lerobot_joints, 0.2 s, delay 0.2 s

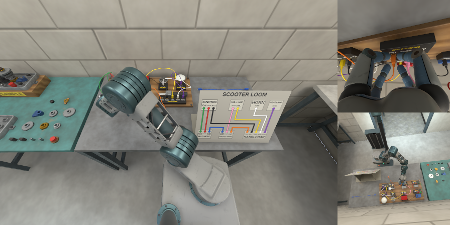R joints -52 -10 32 115 47 14 12, 551 364 912, 70 -18 -69, 65 55 52, 33, tips 0 -25 157, 25 0 157, 0 27 157, -25 0 158. Torso joints 576. Base. Head 2 56. Camera 10 165 1536, 56 2 -83, 3 -100 0
{"j1.pos": -52.4, "j2.pos": -9.9, "j3.pos": 31.8, "j4.pos": 114.7, "j5.pos": 46.5, "j6.pos": 14.0, "j7.pos": 12.4, "grip.pos": 21, "thumb_x.pos": 0.0, "thumb_y.pos": -25.1, "thumb_z.pos": 156.6, "index_x.pos": 25.1, "index_y.pos": 0.0, "index_z.pos": 156.9, "middle_x.pos": 0.0, "middle_y.pos": 27.1, "middle_z.pos": 157.2, "ring_x.pos": -25.5, "ring_y.pos": 0.0, "ring_z.pos": 157.6, "t1.pos": 575.9, "forward.pos": 0.0, "left.pos": 0.0, "turn_left.pos": 0.0, "pan.pos": 1.8, "tilt.pos": 56.3}

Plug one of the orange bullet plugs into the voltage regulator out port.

{"j1.pos": -52.7, "j2.pos": -10.1, "j3.pos": 29.3, "j4.pos": 115.0, "j5.pos": 47.0, "j6.pos": 16.3, "j7.pos": 10.8, "grip.pos": 9, "thumb_x.pos": 0.0, "thumb_y.pos": -21.2, "thumb_z.pos": 155.5, "index_x.pos": 18.0, "index_y.pos": 0.0, "index_z.pos": 154.4, "middle_x.pos": 0.0, "middle_y.pos": 18.6, "middle_z.pos": 154.5, "ring_x.pos": -17.8, "ring_y.pos": 0.0, "ring_z.pos": 154.1, "t1.pos": 575.7, "forward.pos": 0.0, "left.pos": 0.0, "turn_left.pos": 0.0, "pan.pos": 1.8, "tilt.pos": 56.3}
